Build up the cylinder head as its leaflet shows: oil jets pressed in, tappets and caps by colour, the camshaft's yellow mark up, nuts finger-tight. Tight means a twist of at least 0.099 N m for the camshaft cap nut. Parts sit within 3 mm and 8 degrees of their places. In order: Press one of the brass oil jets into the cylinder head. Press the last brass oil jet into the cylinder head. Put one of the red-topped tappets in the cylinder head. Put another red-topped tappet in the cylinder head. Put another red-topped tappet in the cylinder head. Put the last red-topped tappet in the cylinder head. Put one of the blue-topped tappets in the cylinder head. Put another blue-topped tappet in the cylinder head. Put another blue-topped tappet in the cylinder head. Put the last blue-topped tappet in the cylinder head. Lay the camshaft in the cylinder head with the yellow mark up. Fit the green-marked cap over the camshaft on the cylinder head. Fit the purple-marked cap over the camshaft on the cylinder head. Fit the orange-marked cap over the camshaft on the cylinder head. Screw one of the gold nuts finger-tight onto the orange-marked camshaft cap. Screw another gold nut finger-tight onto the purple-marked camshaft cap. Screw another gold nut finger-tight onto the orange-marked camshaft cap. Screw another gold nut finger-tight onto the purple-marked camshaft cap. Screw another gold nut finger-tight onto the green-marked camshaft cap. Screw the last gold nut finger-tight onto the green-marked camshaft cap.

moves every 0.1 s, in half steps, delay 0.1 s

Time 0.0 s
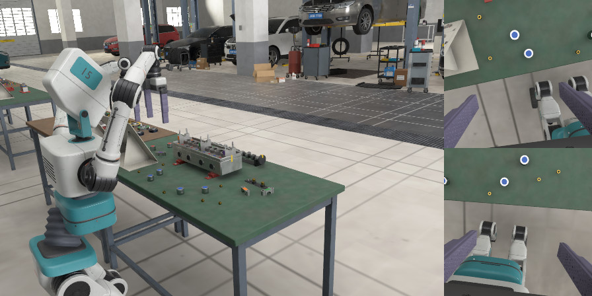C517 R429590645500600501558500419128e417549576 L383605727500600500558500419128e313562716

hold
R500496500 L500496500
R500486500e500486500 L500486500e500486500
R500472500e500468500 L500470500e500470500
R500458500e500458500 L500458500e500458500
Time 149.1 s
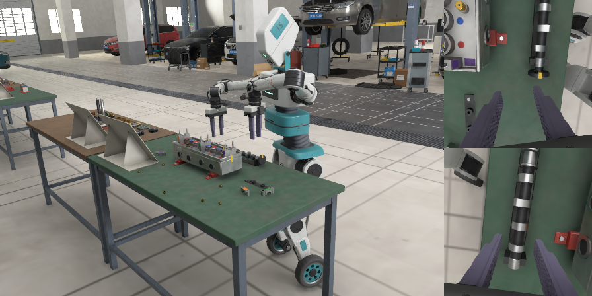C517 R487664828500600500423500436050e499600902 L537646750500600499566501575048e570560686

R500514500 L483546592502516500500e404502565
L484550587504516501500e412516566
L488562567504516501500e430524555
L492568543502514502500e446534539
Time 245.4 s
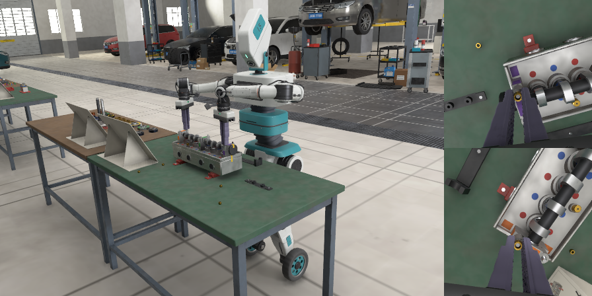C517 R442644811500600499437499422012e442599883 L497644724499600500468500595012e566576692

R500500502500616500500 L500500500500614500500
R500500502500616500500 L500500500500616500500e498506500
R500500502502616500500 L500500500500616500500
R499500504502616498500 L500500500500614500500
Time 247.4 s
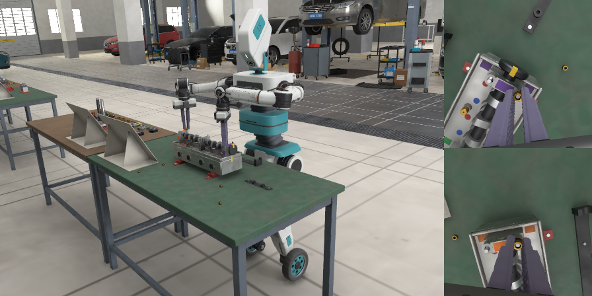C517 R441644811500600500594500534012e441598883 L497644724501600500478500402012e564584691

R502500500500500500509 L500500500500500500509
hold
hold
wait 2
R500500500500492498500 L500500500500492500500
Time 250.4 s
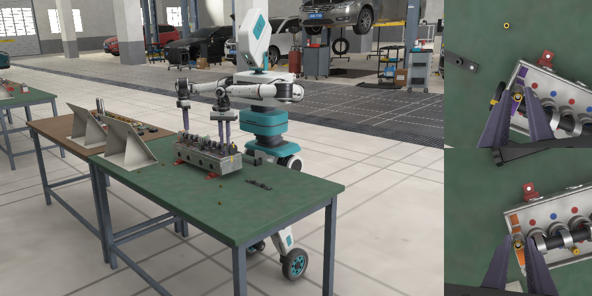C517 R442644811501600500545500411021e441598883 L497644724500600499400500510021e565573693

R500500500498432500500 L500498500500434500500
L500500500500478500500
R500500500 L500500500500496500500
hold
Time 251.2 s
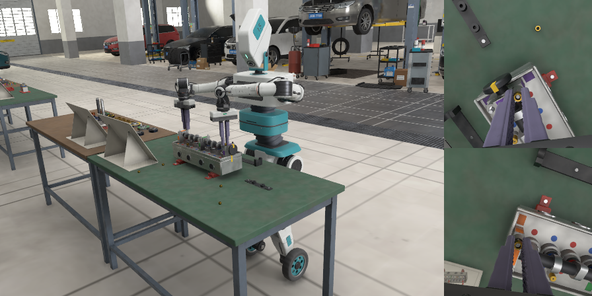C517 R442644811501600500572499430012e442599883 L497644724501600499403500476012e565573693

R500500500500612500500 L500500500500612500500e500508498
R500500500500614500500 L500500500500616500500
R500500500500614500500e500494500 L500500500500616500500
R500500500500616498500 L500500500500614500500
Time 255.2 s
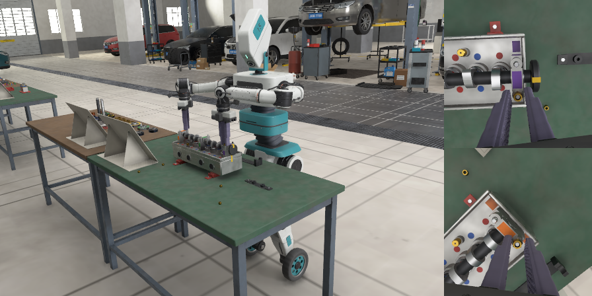C517 R442645811500600500488500599021e441598883 L497644724500600501590500457021e565582691

R500500500500386500500 L500500500500384500500e502490500
R498500500500386500500 L500498500500384500500
R498500500500384500500 L500498500500386500500
R500500500500384500500 L500502500500386500500
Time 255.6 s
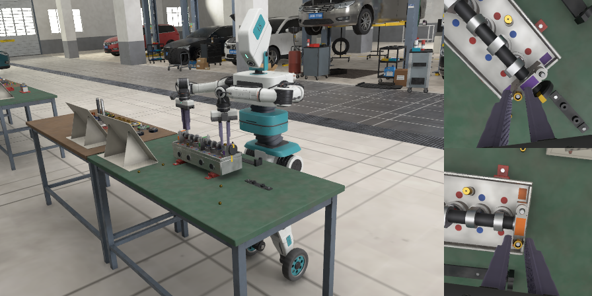C517 R441644811500600500423500564021e441598883 L497644724500600501595500531021e565581691

R500500500500386500500 L500500500500384500500e500488502
R500500500500386502500 L500500500500384500500
R500500500500384502500 L500498500500386500500
R500500500500384500500 L500500500500386500500e500490502
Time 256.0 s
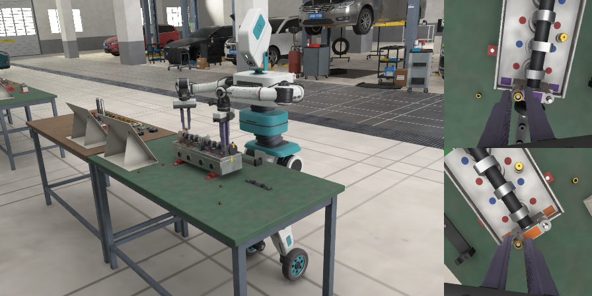C517 R441644811499600500402499482021e442598883 L497644724499600500537500593021e566579691

R500500500500384500500 L500500500500384500500
R500500500500386500500e500494502 L500500500500384500500
R500500500500386500500 L500500500502386500500e500488502
R500500500500384500500 L500500500502386500500
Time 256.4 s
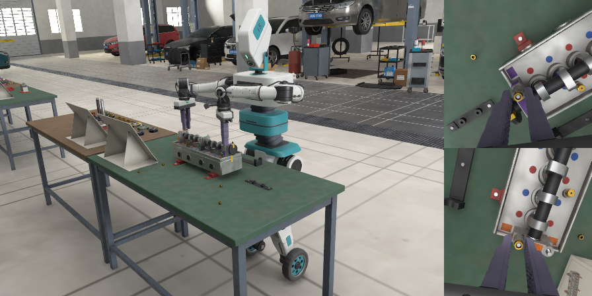C517 R441644811500600500451500413021e442598883 L497644724499600499453500588021e566576692

R500500500500384500500 L500500500500384500500
R500500500500386500500 L500500500500384500500e497488504
R500500500498386500500 L500500500500384500500
R500500500498384500500 L500500500500386500500
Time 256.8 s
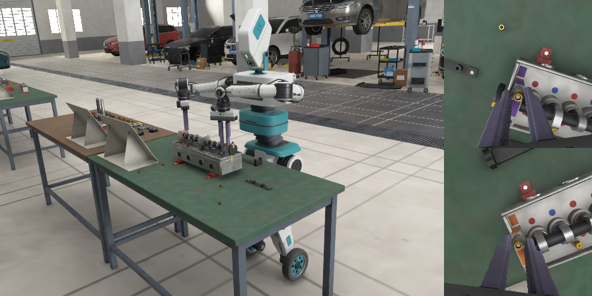C517 R442644811501600500535499406021e442598883 L497644723500600499402500520021e565574692

R500500500500392500479 L500500500500394500479e497490504
R500500500500434500500 L500500500500432500500
R500500500500476500500 L500500500
hold
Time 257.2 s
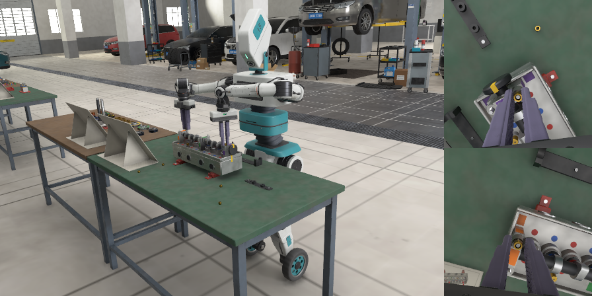C517 R442644811501600500577499436013e441599883 L497644724501600499405500469012e565573693

hold
hold
R500500500500508500500 L500500500502508500500
R500500500500550500500 L500500500502548500500
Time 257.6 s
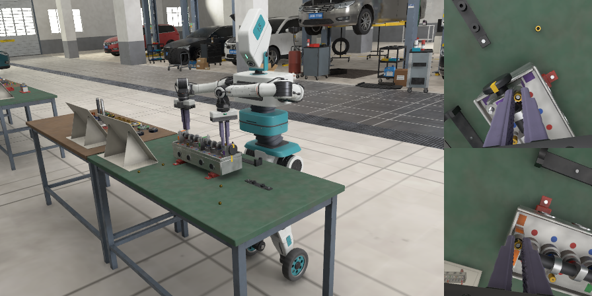C517 R442644811501600500576499434012e441599883 L497644724501600499404500472012e565573693

R500500500500592500500 L500500500500592500500e505506497
R500500500500610500500 L500500500500612500500
R500500500500614500500 L500500500500614500500
R500500500500616500500e500494502 L500500500500616500500e500508498
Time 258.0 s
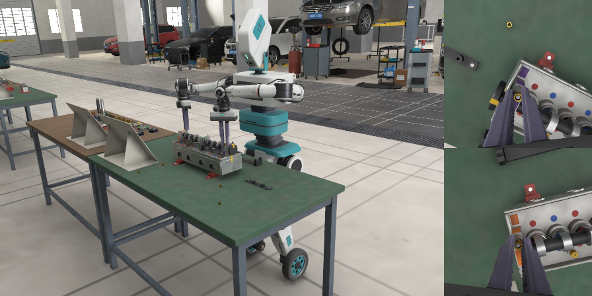C517 R442644811500600499498499400012e442599883 L497645724500600499417500556012e565575692

R500500500502616500500 L500500500500616500500
R500500502502616500500 L500500500500616500500
R500500502500616500500 L500500500500616500500e500508498
R500500502500614500500 L500500500500616500500
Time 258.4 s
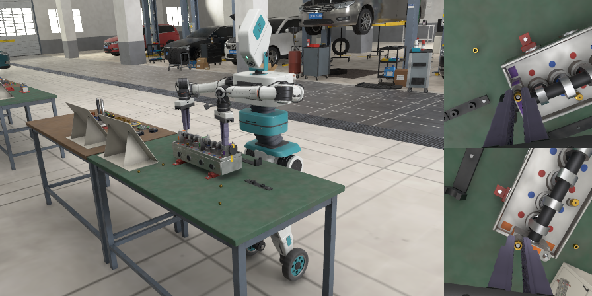C517 R442645811500600499422499438012e442598883 L497645724500600500490500600012e565577692

R500500502500614500500 L500500500500614500500
R500500502500616498500 L500500500500614500500e502506498
R500500502500616498500 L500500500500616500500
R501500504502616498500e498492498 L500500500500616500500
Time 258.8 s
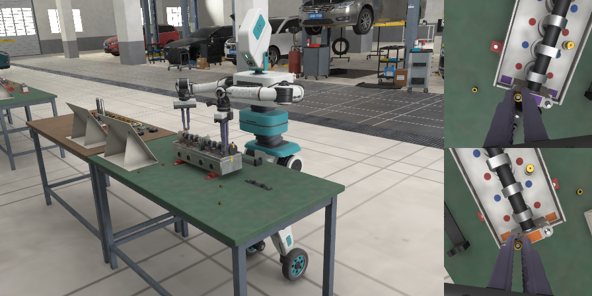C517 R441645810499600499400499509012e442599883 L497645724500600500562500579012e565579691

R501500504502616498500 L500500500500616500500
R501500504502614498500 L500500500500616500500e498506500
R502500502502614498500 L500500500500616500500
R502500502500616498500 L500500500500616500500
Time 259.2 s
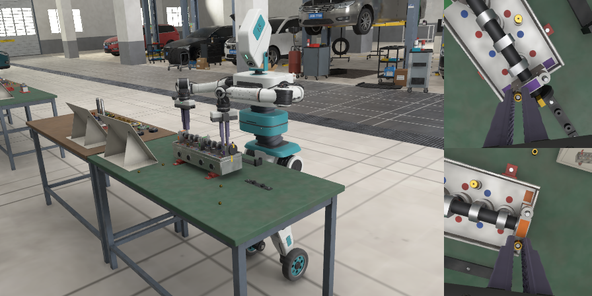C517 R441645811499600500443500582012e441597883 L497645724500600501600500503012e565581691

R502500502500616498500 L500500500500616500500e502504498
R504500503500614498500 L500500500500614500500
R504500503500614498500 L500500500500614500500
R504500503500614498500 L500500500500616500500e496504501
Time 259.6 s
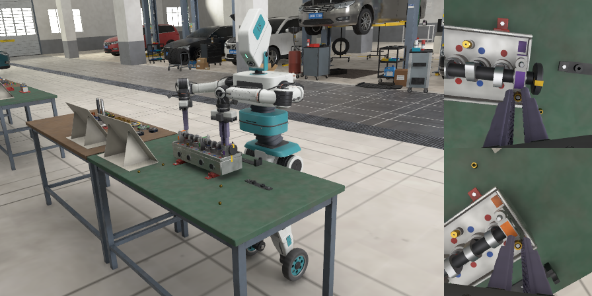C517 R441645811499600500526500597012e441598883 L497645724500600500567500426012e565583691

R504500501500616498500 L500500500500616500500
R504500501500616498500 L500500500500616500500
R502500500500608498500 L500500500500608500500
R502500500500568498500 L500500500500570500500e500498500
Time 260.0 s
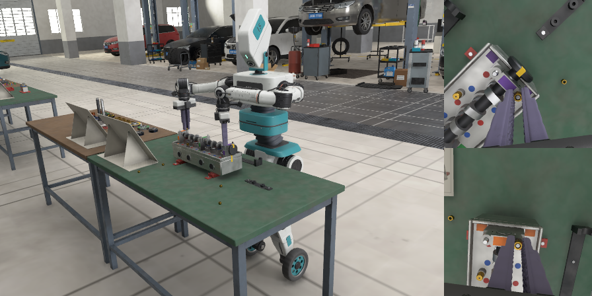C517 R441645811500600500592500539012e441598883 L497645724501600500483500401013e564584691

hold
R502500500500506500500
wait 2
R502500500500502500510
R502500500500502500509
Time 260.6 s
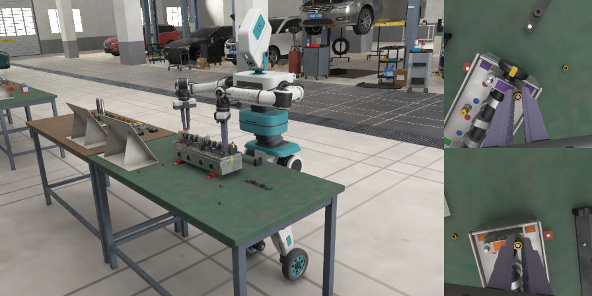C517 R441645811500600500594500535012e441598883 L497645724501600500478500402013e564584691

L500500500500502500500
hold
R500500500502494500500
R500500500500462500500
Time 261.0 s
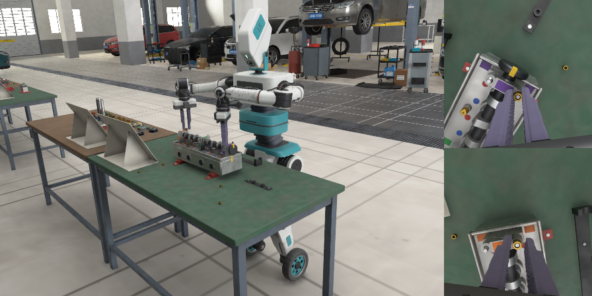C517 R442645811500600501593500536021e441598883 L497645724500600500478500402013e564584691

R500500500500428500500
R500500500500410500500
R500500500500408500500
R500500500500408500500e500494502
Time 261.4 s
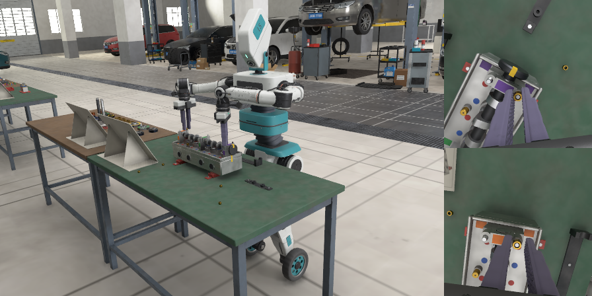C517 R442645811500600501562500578021e441599883 L497645724500600500478500402013e564584691

R498500500500414500479
R498500500500446500500
hold
hold
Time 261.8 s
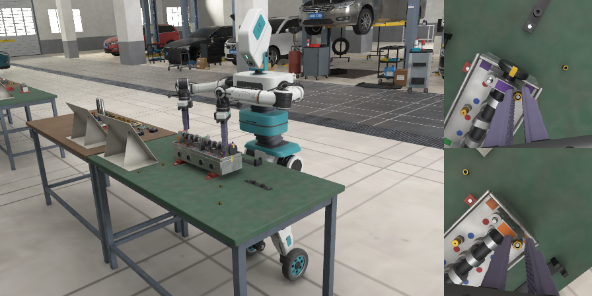C517 R441645811500600500517500599021e441598883 L497645724501600500478500402013e564584691

hold
hold
R502500502500506500500
R502500502500532500500
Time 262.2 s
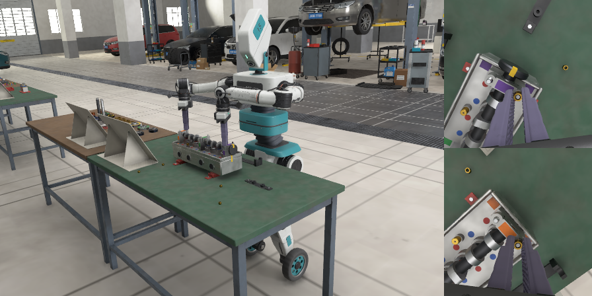C517 R441645811500600500518500598013e441598883 L497645724501600500478500403013e564584691

R502498502500556500500
R500498502502544500500
hold
hold
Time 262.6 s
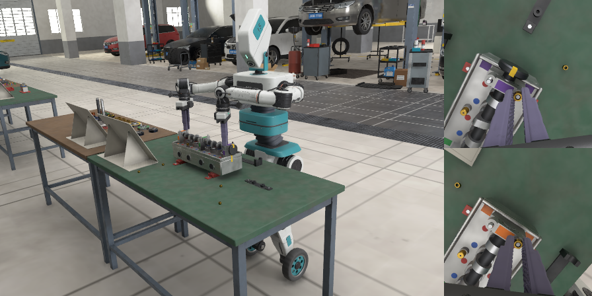C517 R442645811500600500542500591014e441598882 L497645724501600500478500403013e564584691

hold
R500500502500502500510 L500500500500502500510
R500500502500502500507 L500500500500502500508
hold
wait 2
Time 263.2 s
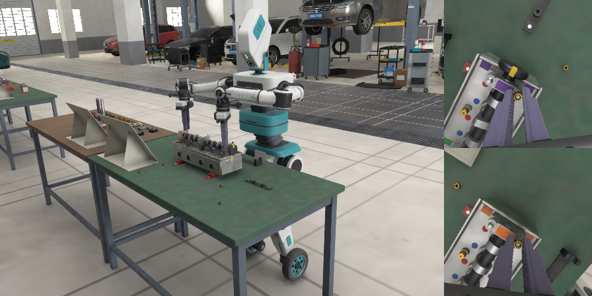C517 R442645811500600500543500590020e441598883 L497645724501600500477500403021e564584691

hold
R498488500 L501488496
R496470497 L499470492
R484466482500492500500e491478478 L498464471500488500500
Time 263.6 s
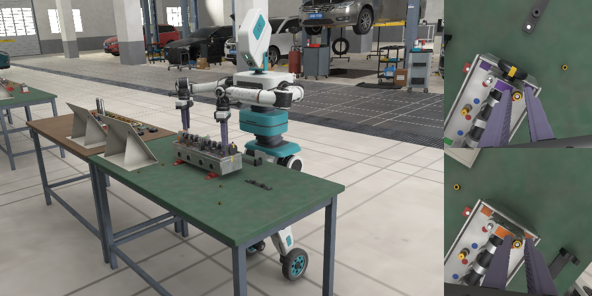C517 R441642811500600500543500590021e441597882 L497642723500600500477500403021e565582691

R464478458500476498500e486466460 L496476441501470496500
R449488444500454500503e484472445 L495490422501446494500
R447496444500432500500e487490448 L497500423501424492500
R451500448500418500506e489496448 L498500431501414490504
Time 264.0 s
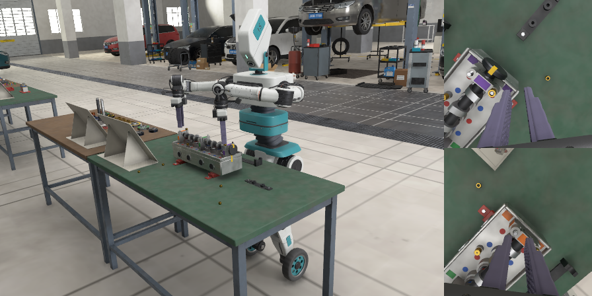C517 R432638801501600501512499599021e438592872 L496639708504600502516501401021e566581691

R450500452498414502500 L497500435501410490500
R448506454498414502503 L495506435503410490506
R448514454498414502500 L493508434505410493500e492498503
R453528459500412502504 L493512436505410495509
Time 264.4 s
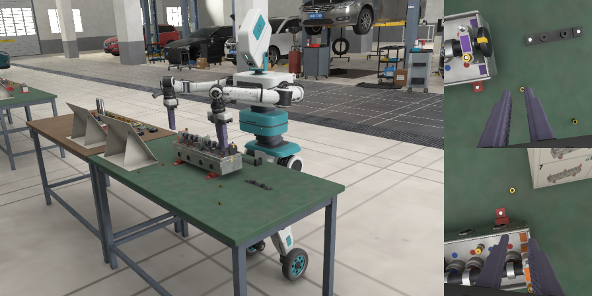C517 R419640789501600500442500581034e436592861 L495640692508599511580501441021e564581692

R460542466500412502500 L493512436507410495500
R466554471500414502500 L493516436508410497511
R469560475498414502500e501514480 L489520436508410499500
R475562478498414502500 L489522436508410501500
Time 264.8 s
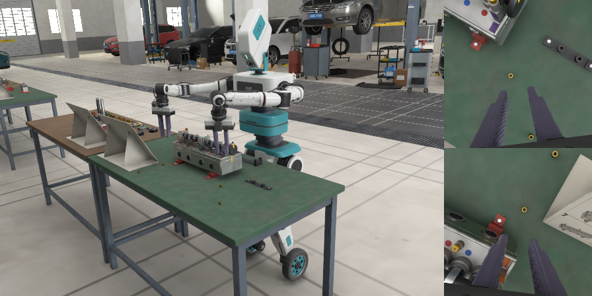C517 R412652783501600500404500529034e436595854 L493643678499598521600500505032e563584692

R476564482500414502500 L489526438508410501500
R480566485500412502500 L489528438508410503500e517510494
R484566486498412500500 L487532437507410505500
R489564490498418502500e502518486 L487532436505410507503
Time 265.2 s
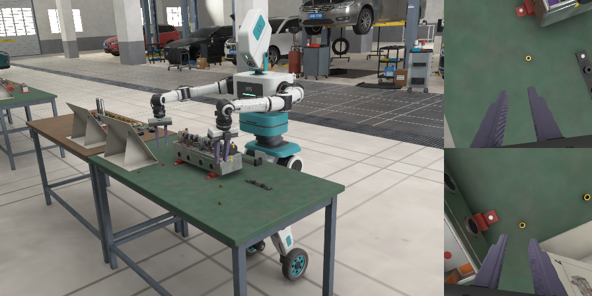C517 R408665781501600500404501472034e437601849 L490649666484596522579500561032e565588691

R493562493500424502500 L489536438505410509500
R497554495500444502500 L491540438505410509500
R498542498500474500500 L491542438503408508500
R498524500 L490546442501408510500
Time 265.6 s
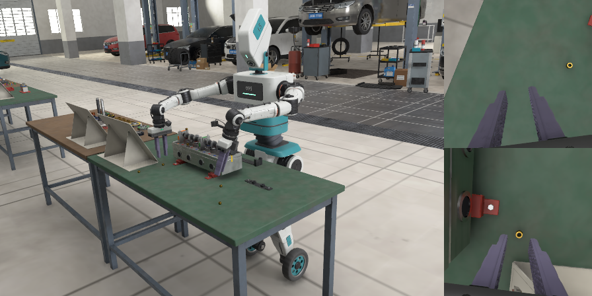C517 R407676779500600501423501436034e438604847 L488658652467594507522500598035e573592688

R500510502498500502500 L495554451499410510500
L497558461499412510500
R500500500500500500500 L500558474497416510500e518508499
L500552484497436508500e506504501
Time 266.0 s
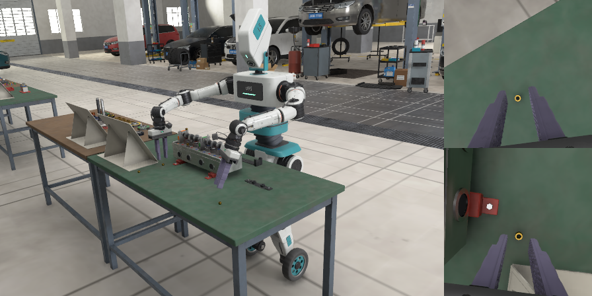C517 R407678780500600500423500436034e438605848 L487670644464592482457501590035e578596687

L499542494497470504500
L500530500500492502500
R500500500
L502500500500500500500
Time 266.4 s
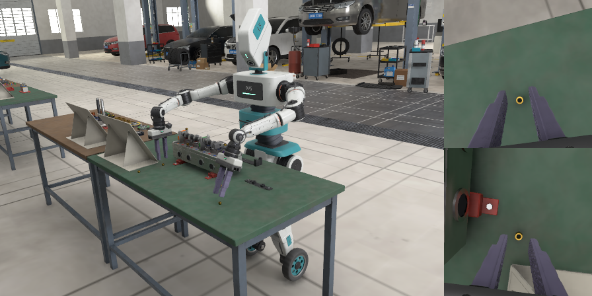C517 R407678780500600500423500436034e438605848 L487677643465591477445500584035e578598688

hold
L500500500
R500506500
R500516498500498500500
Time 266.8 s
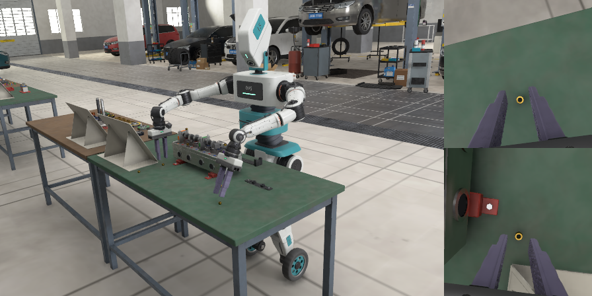C517 R407678780500600500423500436034e438605848 L487676643465591477445500584035e578597688

R500528498500496500495
R500538498500496500500
R500536498500496500490
R500528498
